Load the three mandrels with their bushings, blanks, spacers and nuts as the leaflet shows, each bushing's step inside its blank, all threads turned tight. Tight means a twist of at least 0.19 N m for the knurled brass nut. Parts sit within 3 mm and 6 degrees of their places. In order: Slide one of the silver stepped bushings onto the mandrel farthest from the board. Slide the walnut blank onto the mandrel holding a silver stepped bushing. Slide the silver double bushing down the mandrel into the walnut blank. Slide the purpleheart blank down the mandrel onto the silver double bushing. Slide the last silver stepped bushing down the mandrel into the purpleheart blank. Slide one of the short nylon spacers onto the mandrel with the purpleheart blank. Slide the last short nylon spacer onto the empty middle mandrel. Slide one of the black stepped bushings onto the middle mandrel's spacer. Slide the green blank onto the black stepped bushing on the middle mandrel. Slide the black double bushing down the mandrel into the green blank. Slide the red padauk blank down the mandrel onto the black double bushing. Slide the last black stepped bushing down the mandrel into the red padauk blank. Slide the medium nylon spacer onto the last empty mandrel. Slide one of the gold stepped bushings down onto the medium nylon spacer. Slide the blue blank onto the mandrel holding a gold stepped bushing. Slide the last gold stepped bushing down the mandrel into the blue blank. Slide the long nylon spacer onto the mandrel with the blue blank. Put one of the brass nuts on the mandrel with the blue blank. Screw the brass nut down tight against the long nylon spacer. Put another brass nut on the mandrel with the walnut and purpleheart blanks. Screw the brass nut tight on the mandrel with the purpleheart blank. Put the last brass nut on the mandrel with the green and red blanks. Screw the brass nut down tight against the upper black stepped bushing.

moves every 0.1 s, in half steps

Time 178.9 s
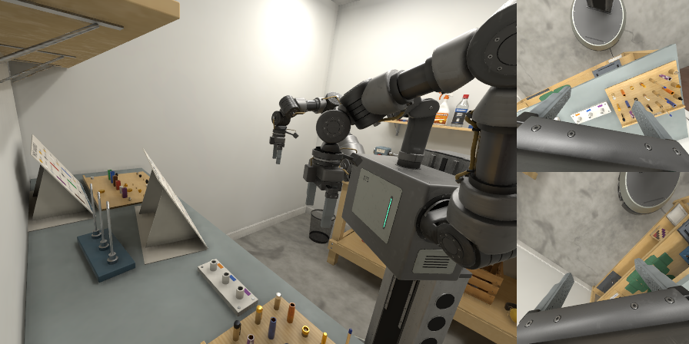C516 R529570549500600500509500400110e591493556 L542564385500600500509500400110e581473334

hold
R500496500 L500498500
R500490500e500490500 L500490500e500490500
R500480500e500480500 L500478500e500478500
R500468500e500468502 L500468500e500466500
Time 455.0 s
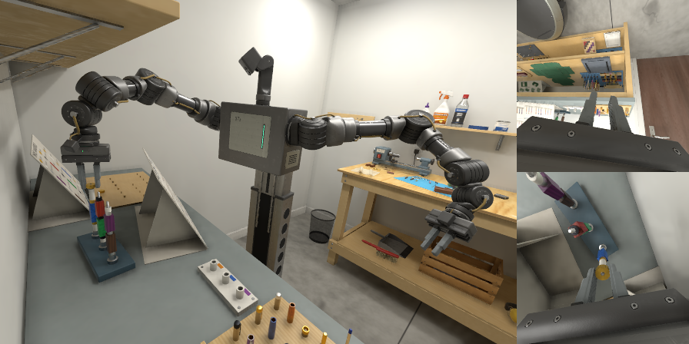C516 R378574419500600500407500464023e395496479 L637595404439574472536493407022e647508474

R500500502500614500500e500500500
R498500502500614500500e500500500
R498500502500610500500e500500500
R498500502500586500500
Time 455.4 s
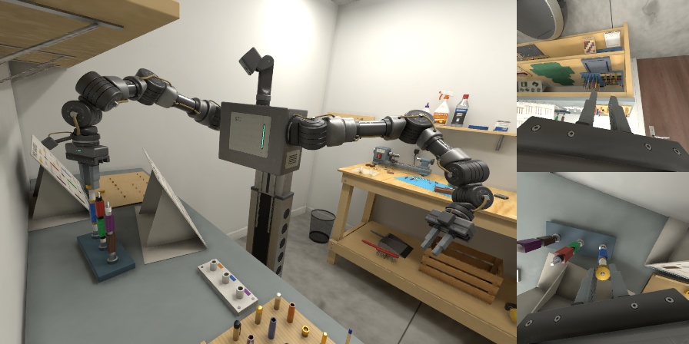C516 R378574419500600500404500529023e395496479 L637595404439574472536493407022e647507474

R498500502500558500500e500498500
R498500502500542500500
R498500502500538500500
R498500502500538500500
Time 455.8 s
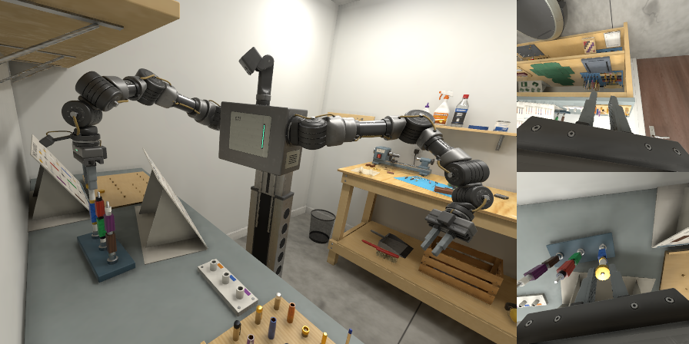C516 R378574419500600500424500565023e395496478 L637595404439574472536493407022e647507474

R498500502500542500500e502496500
R498500502500566500500
R498500502500586500500e500498502
R498500502500568500500
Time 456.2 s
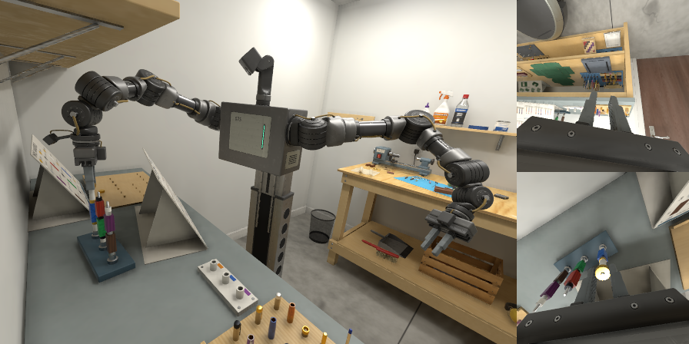C516 R378574419500600500460500592023e395496478 L637595404439574472536493407022e647508474

hold
hold
hold
R498500502500456500510
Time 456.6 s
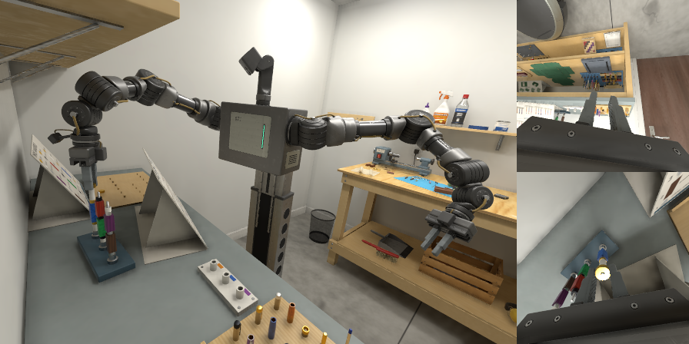C516 R378574419500600500473500596023e395496478 L637595404439574472536493407022e647507474

R498500502500414500508
R498500502500386500500
R498500502500384500500
R500500500500384500500e503488503
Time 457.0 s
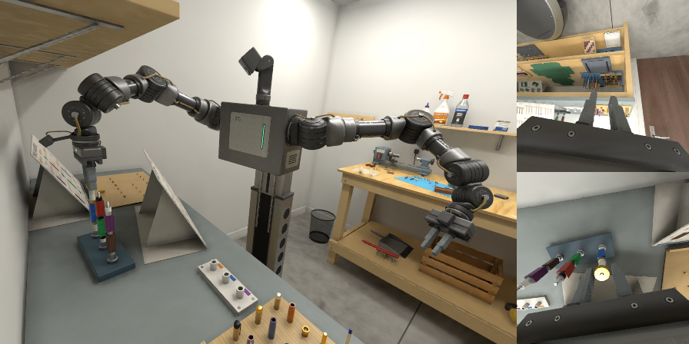C516 R378574419500600500420500560031e396492479 L637595404439574472535493407022e647508474

R500500500500386500500e500498502
R500500500500386500500e498502502
R498498502500386500500e500496502
R500500502500386500500e500498500
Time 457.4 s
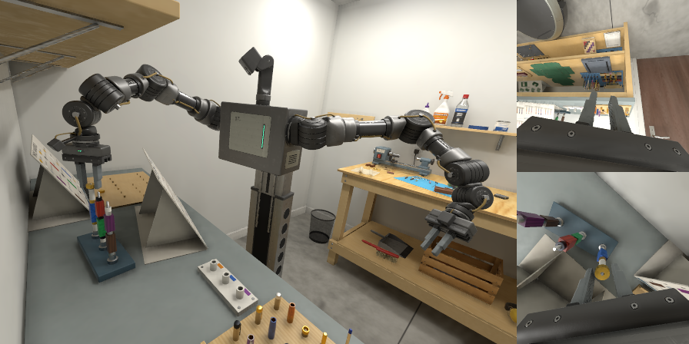C516 R378574419500600500401500487031e396492479 L637595404439574472535493407022e647507474

R500498500500386500500e500500500
R500500500500386500500e500502498
R500500500500386500500e500502498
R500500500500386500500
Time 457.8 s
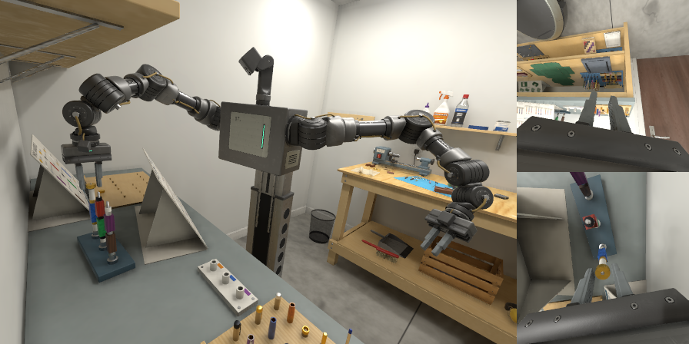C516 R378574419500600500437500422031e396492479 L637595404439574472535493407022e647508474

R500498500500400500485
R500498502500470500500
R500500500500550500500
R500502502500602498500
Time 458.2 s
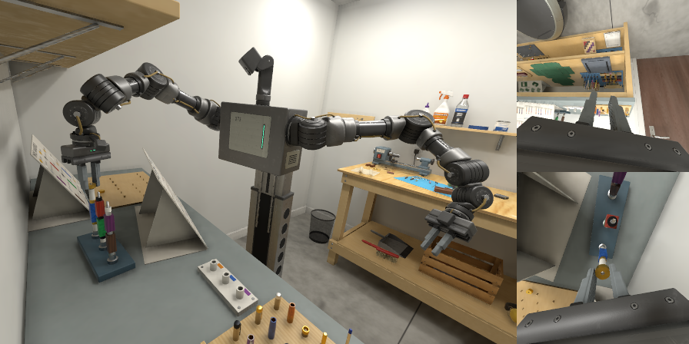C516 R378574419500600500459500409024e397491480 L637595404439574472536493407022e647508474

R500502502500616498500
R500502502500616500500
R500502502500616500500e494516499
R500502500500616500500
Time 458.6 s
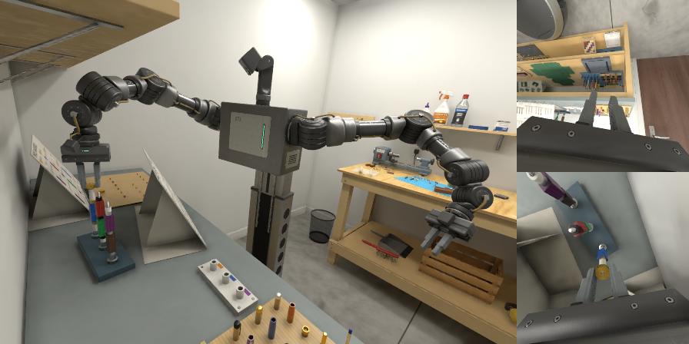C516 R378574419500600500411500454024e396495479 L637595404439574472536493407022e647508474

R500502500500614500500e500502500
R498502500500614500500e502496500
R498502500500614500500
R498502502500614500500e498502502
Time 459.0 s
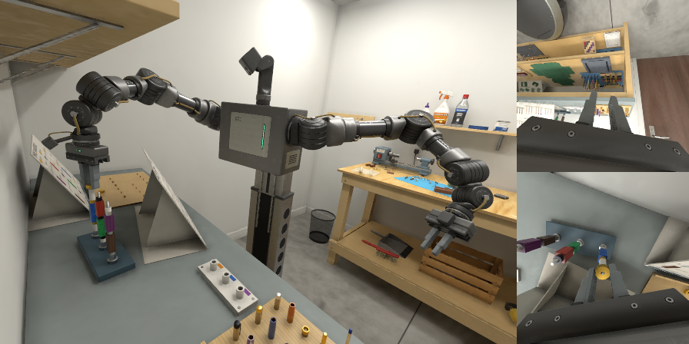C516 R378574419500600500408500539024e396496478 L637595404439574472536493407022e647508474

R498502502500614500500e497498503
R498502502500614500500e498498502
R498502502500608500500e498500502
R496502501500572500500
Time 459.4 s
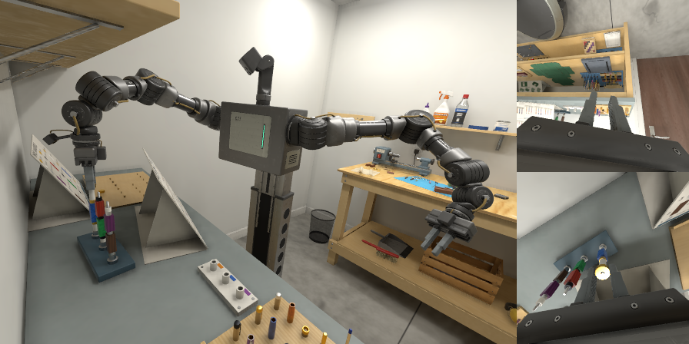C516 R379574419500600500460500592024e395495478 L637595404439574472536493407022e647507474

hold
hold
hold
R496502501500458500510
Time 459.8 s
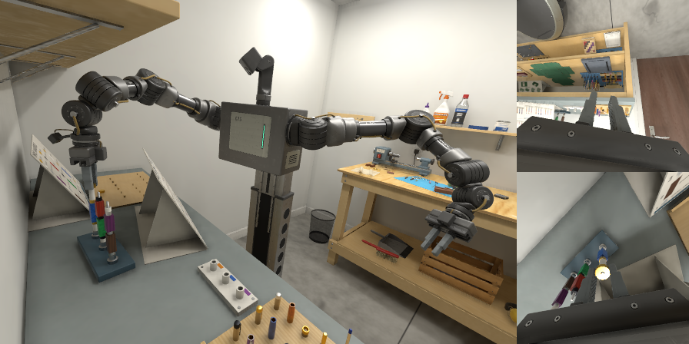C516 R379574419500600500473500596024e396496478 L637595404439574472536493407022e647508474

R496502501500414500508
R496502501500388500500
R500500502500384500500e500482508
R502498500500386500500e501490504
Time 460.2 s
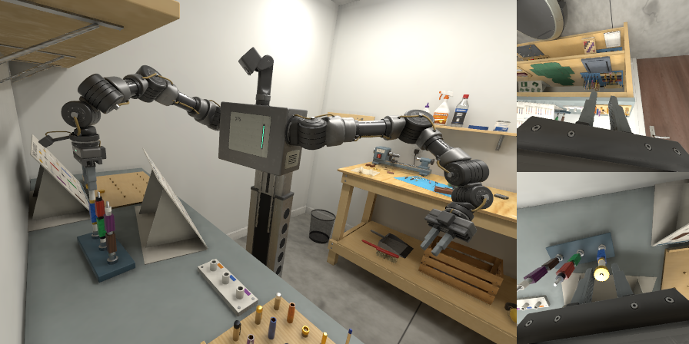C516 R378574419500600501426500568032e396492479 L636595404439574472535493407022e647507474

R500500500500386500500e500498502
R500500500500386500500e500500500
R498500500500386500500e498502502
R500500500500386500500e500500500
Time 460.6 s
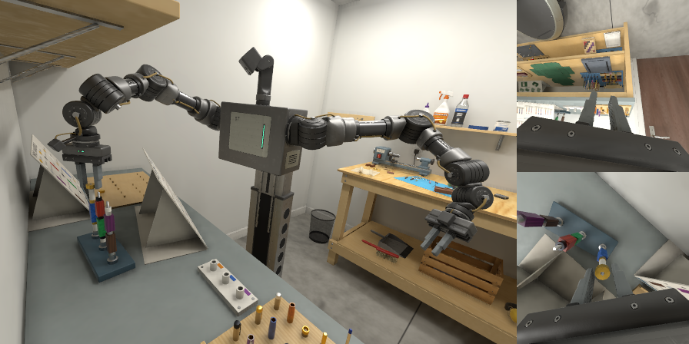C516 R378574419500600500401500488032e396492479 L637595404439574472535493407022e647507474

R500500500500386500500e498502502
R500500500500386500500
R500500500500386500500e500498502
R500500502500386500500e500500498
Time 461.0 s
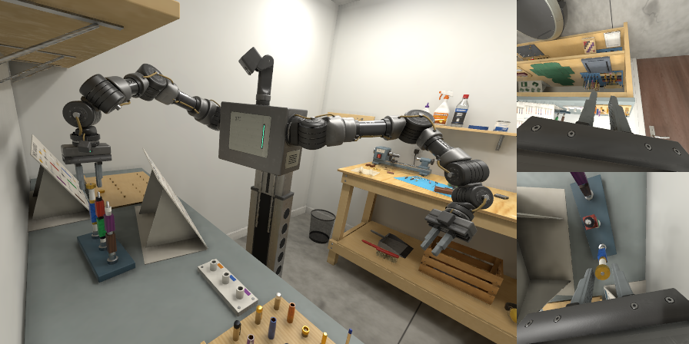C516 R378574419500600500438500422032e396491479 L637595404439574472536493407022e647507474

R500500502500402498484
R498498502500472500500
R500498500500552500500
R500500500500602500500
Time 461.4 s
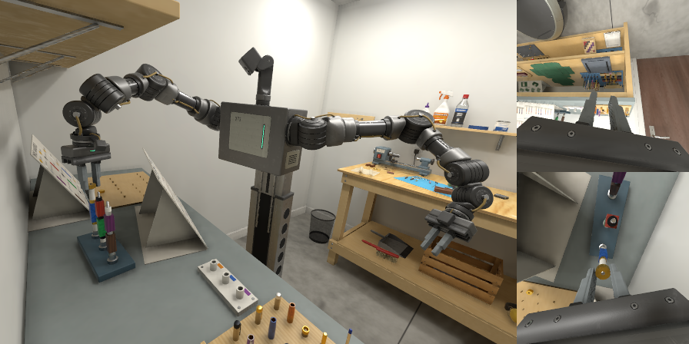C516 R378574419500600500466500406025e396492480 L637595404439574472536493407022e647508474

R500500502500614500500
R500500502500614500500
R500500500500614500500e500506498
R500500500500614500500
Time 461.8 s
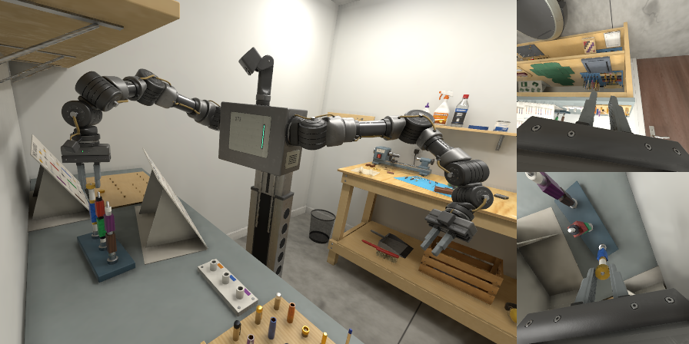C516 R378574419500600500411500455023e395496479 L637595404439574472536493407022e647507474

R500502500500614500500e502496500
R498502500500614500500
R498502500500614500500e499496504
R498502502500616500500
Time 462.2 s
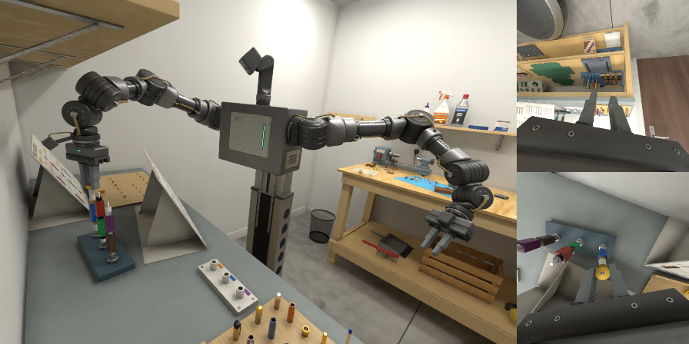C516 R378574419500600500408500539023e396496478 L637595404439574472536493407022e647508474

R498502502500614500500e497498503
R498502502500614500500e497498503
R498502502500606500500e500496502
R496502501500572500500
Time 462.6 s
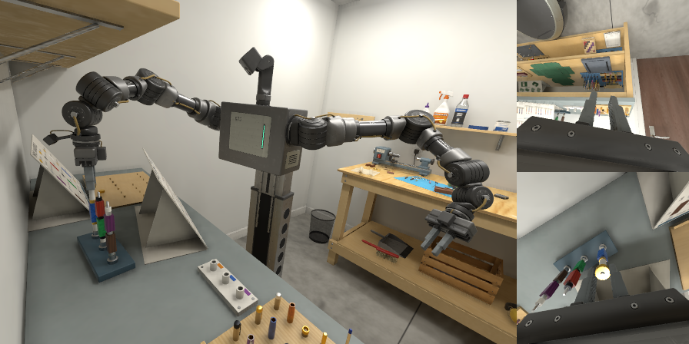C516 R379574419500600500452500588023e395495478 L637595404439574472536493407022e647507474

R496502501500532500500
hold
hold
R496502501500456500510
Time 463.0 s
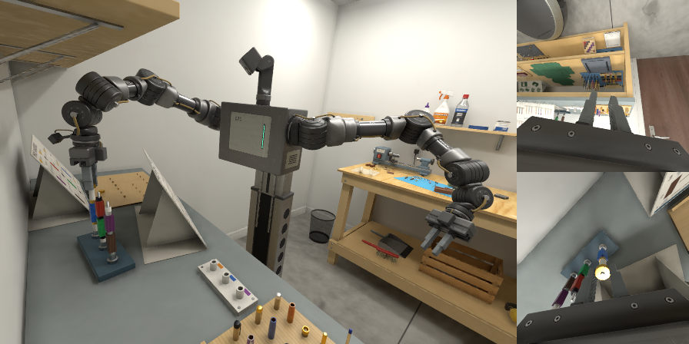C516 R379574419500600500473500596023e396496478 L637595404439574472536493407022e647508474

R496500501500412500508
R496502501500386500500
R500500502500386500500e501484506
R500500502500386500500
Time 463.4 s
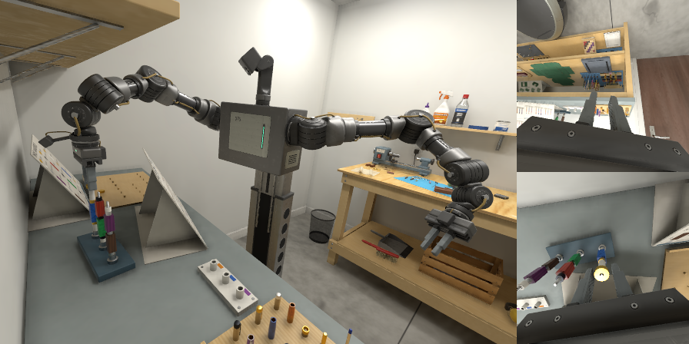C516 R378575419500600501420500560031e396493479 L636595404439574472535493407022e647507474

R500500500500386500500e500498502
R500500500500386500500e500502500
R500500500500386500500e498504502
R498500500500386500500e498502502
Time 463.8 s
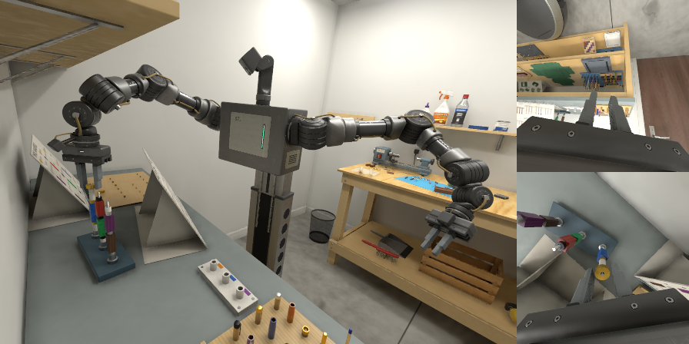C516 R378575419500600500401500488031e396492479 L637595404439574472535493407022e647508474

R500500500500384500500e498502500
R500500500500386500500e500500500
R500500502500386500500e500498502
R500498500500386500500e500498500
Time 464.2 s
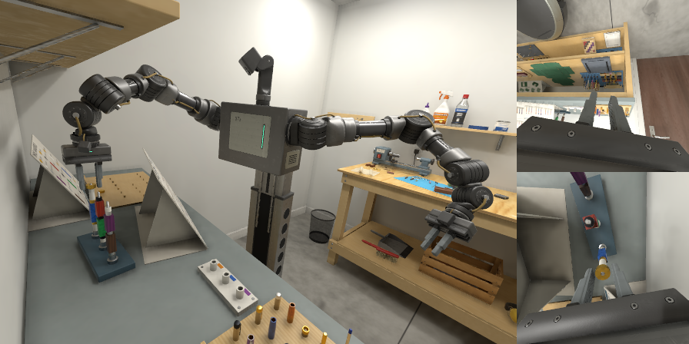C516 R378575419500600500438500422031e396492479 L637595404439574472536493407022e647508474

R500498500500400500485
R500500500500472500500
R500502502500552500500
R500500500500600498500
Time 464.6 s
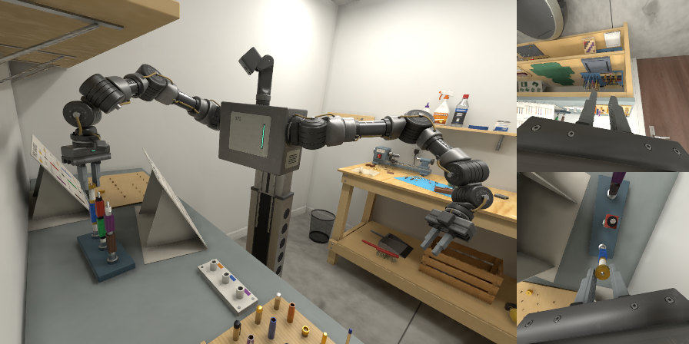C516 R378574419499600500459500409024e396492479 L637595404439574472536493407022e647507474

R500500502500614498500
R500500502500616500500
R500500502500616500500e498508498
R500502502500614500500e500498502
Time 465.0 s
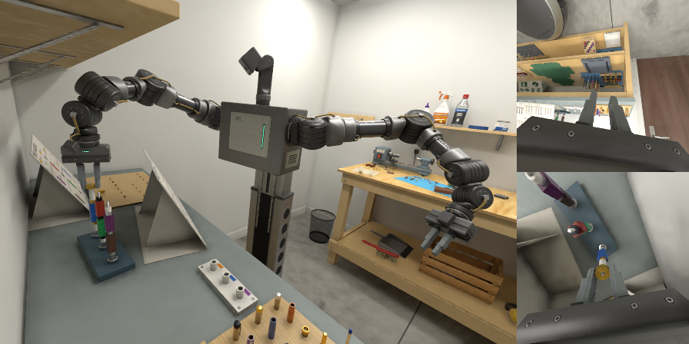C516 R378574419500600500411500455023e395496478 L637595404439574472536493407022e647507474

R500502500500614500500e502496500
R498502500500614500500
R498502502500614500500e500500500
R498502502500614500500e500498502
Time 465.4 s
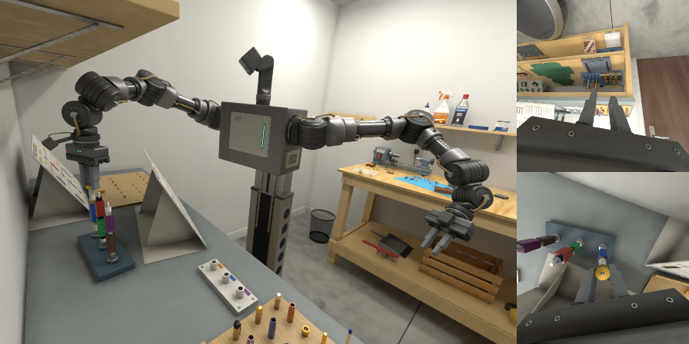C516 R378574419500600500408500539023e395496478 L637595404439574472536493407022e647507474

R498502502500614500500e500496502
R498502502500614500500e500500498
R498502502500608500500e500500498
R498502502500572500500
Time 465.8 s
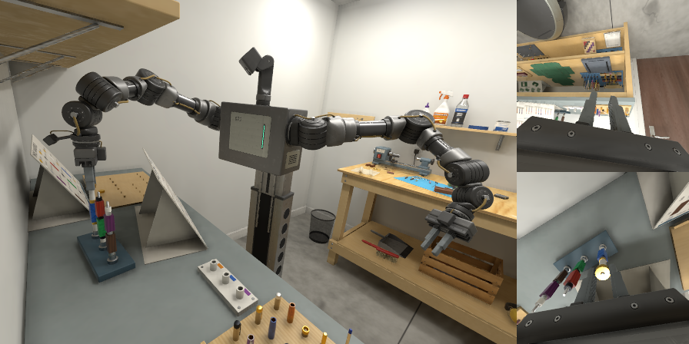C516 R379574419500600500460500592023e395496478 L637595404439574472536493407022e647507474

hold
hold
hold
R496500501500458500510
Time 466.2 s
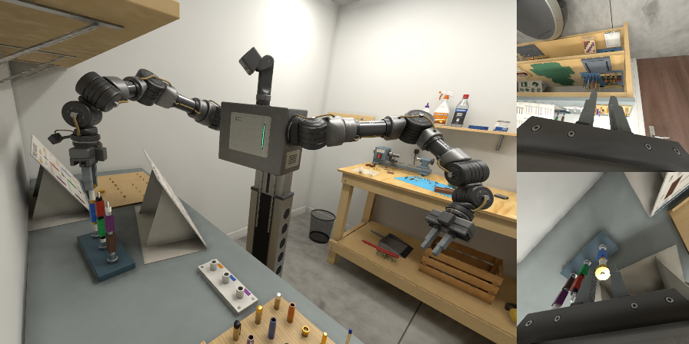C516 R379574419500600500473500596023e395496478 L637595404439574472536493407022e647507474

R496500501500414500508
R496500501500388500500
R498500502500384500500e503482505
R500500500500384500500e501490504
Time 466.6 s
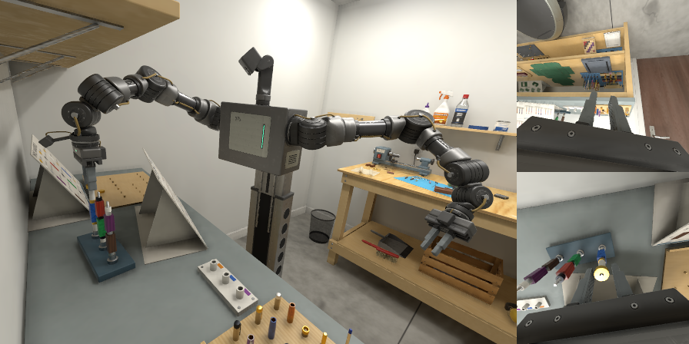C516 R378575419500600500421500561031e396493479 L637595404439574472535493407022e647508474

R502500500500384500500e500498502
R502500500500384500500e500500500
R500500500500386500500e500500500
R498500500500386500500e500498502
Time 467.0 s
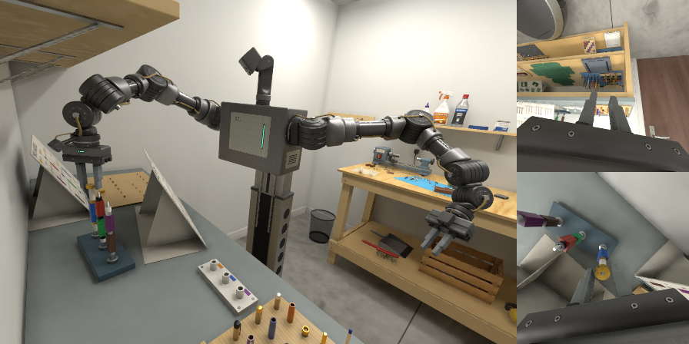C516 R378575419500600500401500488031e396492479 L637595404439574472535493407022e647508474

R498500500500386500500e500498502
R500498502500386500500e498500502
R500498502500386500500e498500502
R500500500500386500500
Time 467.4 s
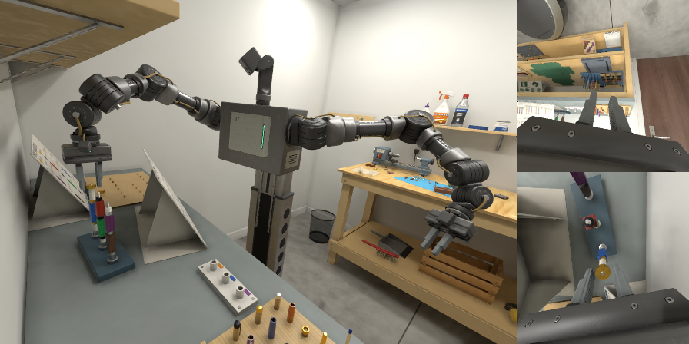C516 R378574419500600500437500422031e396492480 L637595404439574472536493407022e647507474

R500500500500400500485
R500500500500470500500
R500498500500550500500
R500502500500602498500
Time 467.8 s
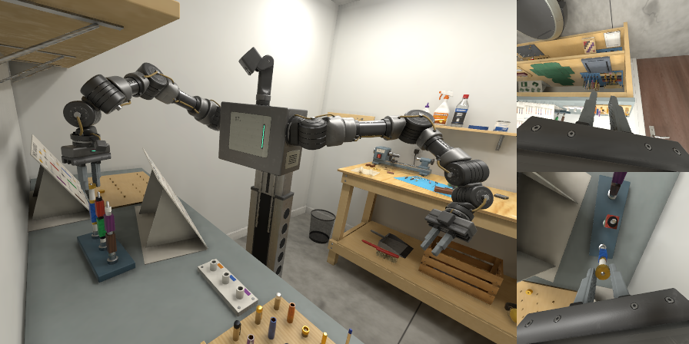C516 R378574419499600500459500409024e397491480 L637595404439574472536493407022e647507474

R500502502500616498500
R500502502500616500500
R500502502500616500492
R500502502500616500500e498508498
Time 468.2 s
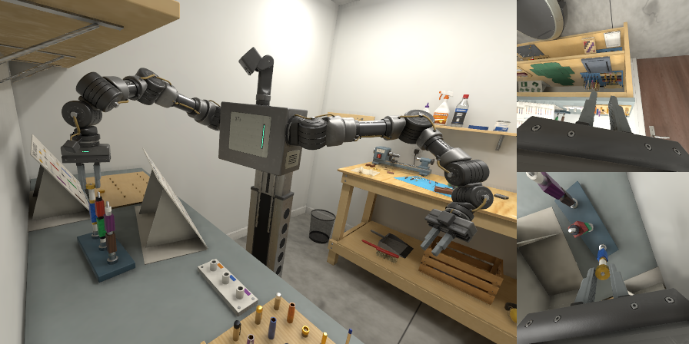C516 R378574419500600500407500463024e395496479 L637595404439574472536493407022e647507474

R500502502500616500500e500498500
R498502502500614500500e502494500
R498502502500614500500
R498502502500614500500e500500500
